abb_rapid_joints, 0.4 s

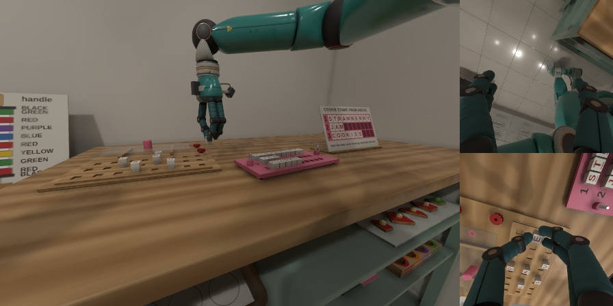R joints 105 87 -75 102 -79 88 47, 505 -338 82, 1 0 -100, -99 13 -1, 11, tips 0 -14 145, 12 12 145, -12 16 147. L joints 44 107 27 124 -48 115 -32, 288 331 258, 0 0 -100, 0 -100 0, 126, tips 0 75 145, 12 -74 147, -12 -74 147. Torso joints 398. Base. Head -46 14. Camera 162 -67 135, 68 -70 -24, -72 -70 0
T_ROB_R: MoveAbsJ [105.1,87.2,-74.6,101.9,-79.3,87.5,46.6], vmax, fine, tool0;
T_ROB_R: g_MoveTo 11.1;
T_ROB_R: Set_thumb [0.0,-14.3,145.2];
T_ROB_R: Set_index [11.5,12.0,145.3];
T_ROB_R: Set_middle [-11.5,15.8,146.7];
T_ROB_L: MoveAbsJ [43.6,106.9,27.4,124.2,-48.4,114.6,-32.3], vmax, fine, tool0;
T_ROB_L: g_MoveTo 126.1;
T_ROB_L: Set_thumb [0.0,75.1,145.4];
T_ROB_L: Set_index [11.5,-74.1,146.5];
T_ROB_L: Set_middle [-11.5,-74.1,146.5];
Set_torso [398.1];
Set_base [0.0,0.0,0.0];
Set_head [-45.8,14.0];

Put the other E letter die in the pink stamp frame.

T_ROB_R: MoveAbsJ [102.5,104.7,-76.0,115.8,-76.1,84.1,38.6], vmax, fine, tool0;
T_ROB_R: g_MoveTo 0.0;
T_ROB_R: Set_thumb [0.0,-11.0,143.9];
T_ROB_R: Set_index [11.5,11.4,144.8];
T_ROB_R: Set_middle [-11.5,9.8,144.7];
T_ROB_L: MoveAbsJ [43.6,106.9,27.3,124.3,-48.4,114.6,-32.4], vmax, fine, tool0;
Set_base [0.1,0.1,0.0];
